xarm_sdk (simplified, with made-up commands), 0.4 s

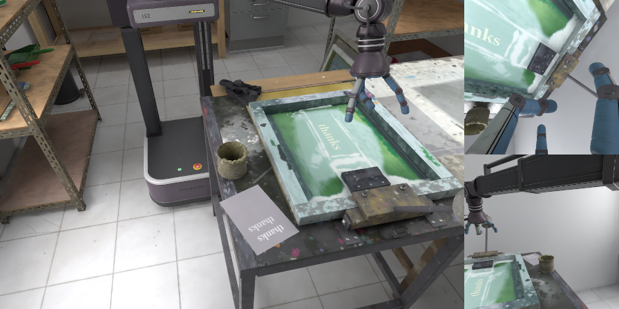R 823 493 205, 38 0 -92, 92 0 38, 113, tips 0 18 126, 76 44 144, -76 44 144. Camera 1415 21 678, -72 13 -68, 20 98 -2
arm.set_servo_cartesian([823.1, 493.2, 205.2, 157.5, 0.1, 89.8])
arm.set_gripper_position(676)
arm.move_thumb(0.0, 17.6, 125.7)
arm.move_index(76.3, 43.8, 143.8)
arm.move_middle(-76.3, 43.8, 143.8)

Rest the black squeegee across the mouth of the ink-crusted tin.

arm.set_servo_cartesian([823.1, 493.3, 156.6, 157.8, 0.1, 89.7])
arm.set_gripper_position(677)
arm.move_index(75.7, 43.8, 143.7)
arm.move_middle(-75.7, 43.8, 143.7)
